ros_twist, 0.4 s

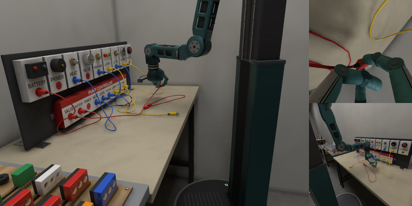R 307 -299 80, -22 -67 -71, -22 -68 70, 23, tips 0 27 114, 12 7 150, -16 9 152. Base. Camera 312 963 372, 3 -95 -30, -100 -1 -5

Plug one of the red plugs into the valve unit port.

twist: {linear: {x: 0.031, y: 0.053, z: 0.021}, angular: {x: 0.00, y: 0.00, z: 0.29}}
gripper: {position: 0.008}
thumb: {thumb_x: 0.000, thumb_y: 0.000, thumb_z: 0.000}
index: {index_x: 0.000, index_y: 0.000, index_z: 0.000}
middle: {middle_x: 0.000, middle_y: 0.000, middle_z: 0.000}
cmd_vel: {linear: {x: 0.000, y: 0.000}, angular: {z: 0.000}}
